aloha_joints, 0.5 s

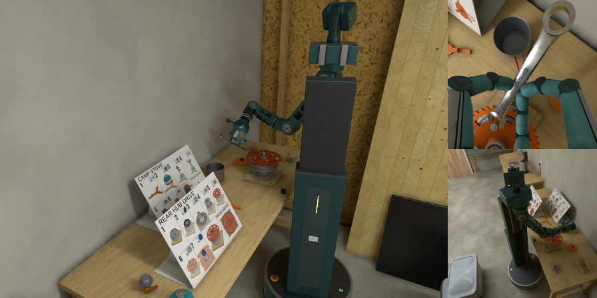R joints -66 27 83 61 -102 84, 143 493 207, -23 36 -91, 96 -8 -27, 9, tips 0 -23 138, 6 3 135, -7 4 135. Torso joints 813. Base. Camera -1579 81 996, 87 24 -42, 26 -97 -2
[-1.144, 0.472, 1.451, 1.065, -1.783, 1.466, 0.06, 0.000, -0.023, 0.138, 0.006, 0.003, 0.135, -0.007, 0.004, 0.135, 0.813, 0.000, 0.000, 0.000]

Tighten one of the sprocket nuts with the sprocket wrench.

[-1.194, 0.647, 0.972, 1.005, -1.843, 1.381, 0.00, 0.000, -0.017, 0.134, 0.001, 0.001, 0.132, -0.002, 0.002, 0.132, 0.813, 0.000, 0.000, 0.000]
